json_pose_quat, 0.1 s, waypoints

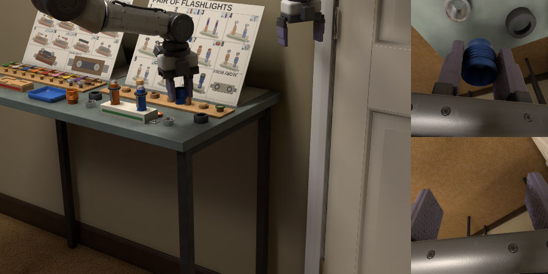R 103 -250 207, 0 -3 -100, 4 -100 3, 94. L 108 87 91, -3 -4 -100, 4 -100 4, 35. Base. Camera -1505 541 609, 89 -29 -36, -31 -95 -1
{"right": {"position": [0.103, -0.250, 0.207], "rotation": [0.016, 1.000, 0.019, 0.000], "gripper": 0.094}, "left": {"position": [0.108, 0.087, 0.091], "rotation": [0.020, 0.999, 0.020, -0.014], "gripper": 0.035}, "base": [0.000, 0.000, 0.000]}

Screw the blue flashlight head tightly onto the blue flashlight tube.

{"right": {"rotation": [0.010, 1.000, 0.020, 0.002]}, "left": {"position": [0.161, 0.141, 0.132], "rotation": [0.044, 0.953, 0.294, -0.051], "gripper": 0.025}}
